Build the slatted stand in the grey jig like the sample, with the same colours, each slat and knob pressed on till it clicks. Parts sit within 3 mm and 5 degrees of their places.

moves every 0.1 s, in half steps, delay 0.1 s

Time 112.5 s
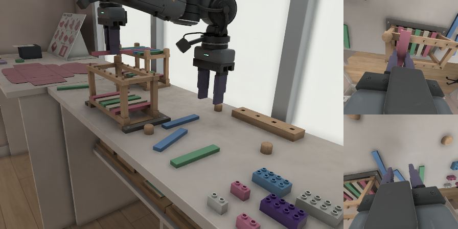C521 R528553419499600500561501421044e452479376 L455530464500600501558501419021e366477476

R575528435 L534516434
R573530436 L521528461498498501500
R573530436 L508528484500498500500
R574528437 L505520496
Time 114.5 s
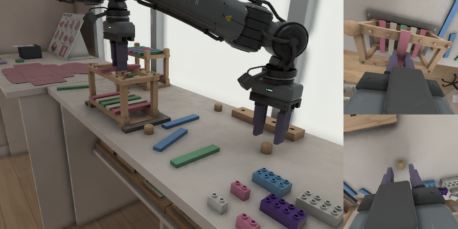C521 R554565396500600500561500421044e471478382 L461539454500600500561500421021e373478477

L498516501
hold
R502500499
hold
R499502498
R499522498 L498508501
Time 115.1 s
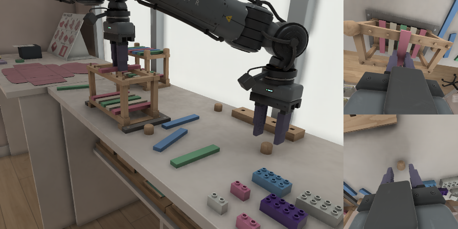C521 R555565396500600500561500421044e471478382 L461539454500600500561500421021e373478477

R499540498 L498504501
R500534500 L498502501
R502522499
R500512500
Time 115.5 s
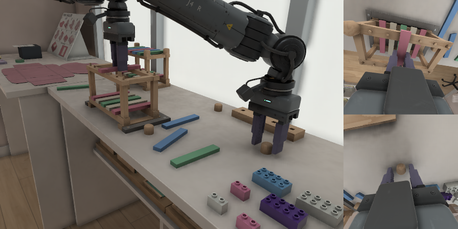C521 R554572396500600500561500421044e474478383 L461539454500600500561500421021e373478477

R500504500
hold
R500500500500500500460 L500502500500500500510
R500500500500500500460 L500502500500500500507
R500500500500500500460
hold
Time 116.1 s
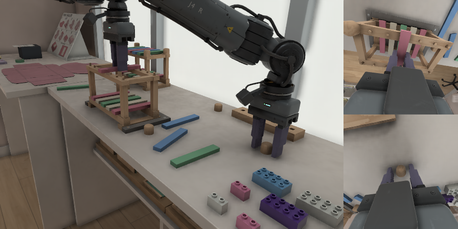C521 R554573396500600500561500421044e474478383 L461539454500600500561500421021e373478477

hold
R500500500500500500469
hold
hold
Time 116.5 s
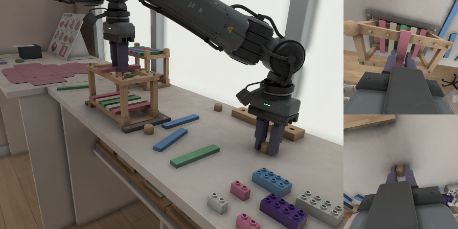C521 R554573396500600500561500421025e474478383 L461540454500600500561500421028e373478477

R500496500 L498496501
R494474502 L498474501
R485452506 L494454507
R458444515 L472458531500504500500
R430446524 L446474559500506500510
